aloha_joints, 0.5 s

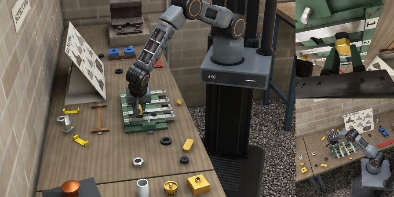R joints 30 55 80 -21 60 -43, 464 -301 67, -35 -17 -92, 44 -90 0, 27. Torso joints 541. Base. Camera 1736 211 874, -82 -30 -49, -32 95 -4
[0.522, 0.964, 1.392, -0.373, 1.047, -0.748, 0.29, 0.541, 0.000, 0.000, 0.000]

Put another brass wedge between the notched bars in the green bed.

[0.521, 1.023, 1.375, -0.382, 1.008, -0.729, 0.00, 0.541, 0.000, 0.000, 0.000]
